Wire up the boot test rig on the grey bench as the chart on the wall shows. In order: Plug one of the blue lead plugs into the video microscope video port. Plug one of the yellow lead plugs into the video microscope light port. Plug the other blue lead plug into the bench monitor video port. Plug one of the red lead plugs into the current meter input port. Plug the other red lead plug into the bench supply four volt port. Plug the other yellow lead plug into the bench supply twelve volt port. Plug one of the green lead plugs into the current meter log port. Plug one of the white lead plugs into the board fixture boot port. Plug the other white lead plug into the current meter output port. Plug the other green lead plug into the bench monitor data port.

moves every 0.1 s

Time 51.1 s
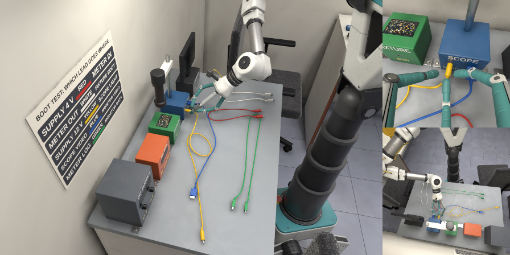C544 R501688472433575503542535584025t500477699i519512699m490506696e562595550

R522468482493489512500
R518472473491485515500
R512477467491483516500
R505483464492481516500e506499504
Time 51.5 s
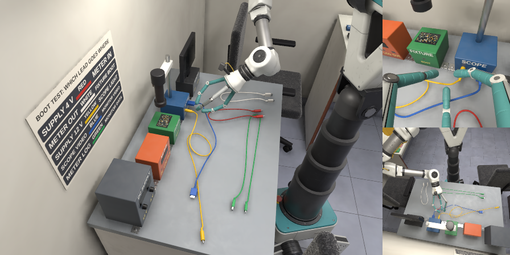C544 R506678464424564487525547585032t500477699i519512699m481511699e567594554

R501487463494480515500
R498491462496479514500
R497494463497478513500
R495495463499477512500
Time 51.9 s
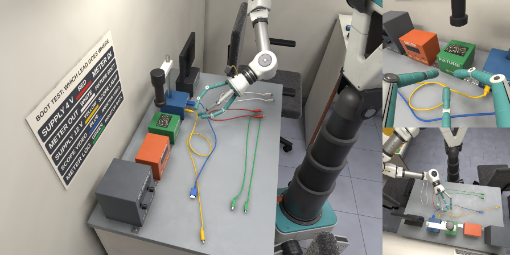C544 R505674451420550467498553585032t500477699i519512699m481511699e566595553

R494496464501476511500
R493497464502476509500
R493498465504476507500
R492498466505476506500
